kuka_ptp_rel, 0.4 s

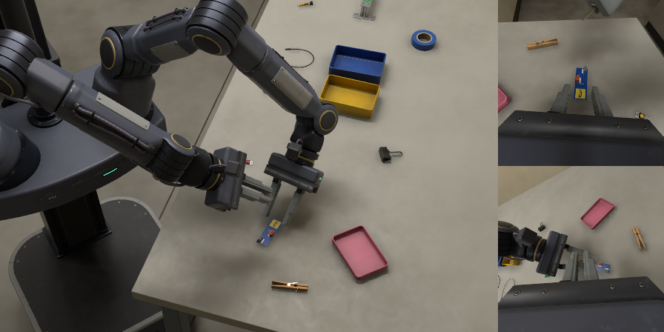R joints -45 56 -10 80 52 20 134, 510 262 142, 29 70 -65, 69 -62 -37, 9. L joints 1 48 -50 96 73 74 34, 497 302 27, 35 -67 -66, -88 -47 0, 37. Torso joints 509. Camera 1252 -209 1275, -55 33 -77, 53 85 -2

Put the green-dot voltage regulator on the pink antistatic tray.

R: PTP_REL {A1 -2.99, A2 13.10, A3 -3.87, A4 -15.49, A5 -2.54, A6 -5.36, A7 -0.59}
R: GRIP(0.0)
L: PTP_REL {A1 0.08, A2 -8.92, A3 -6.49, A4 1.38, A5 -8.26, A6 6.68, A7 1.65}
